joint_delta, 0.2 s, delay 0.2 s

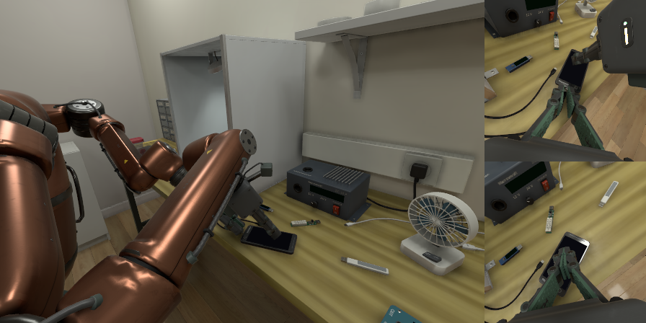R joints -37 52 53 128 -129 85 45, 304 -639 25, 33 -42 -85, -77 -63 1, 0. L joints 107 -19 -94 77 49 -37 -118, 307 -537 21, 8 -69 -72, -99 -12 0, 9. Torso joints 261. Camera -140 -737 393, 87 33 -36, 33 -94 -7

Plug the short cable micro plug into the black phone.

R505496480488502493496501 L504492501485510505492492 T499
